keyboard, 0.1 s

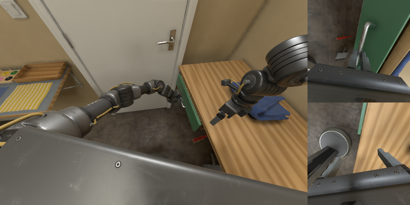R 310 420 210, 0 100 0, 84 0 54, 110. L 219 678 473, 71 70 8, 70 -71 10, 12. Base. Head 12 56. Camera 1391, 0 83 56, 100 0 0

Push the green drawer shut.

L> x12
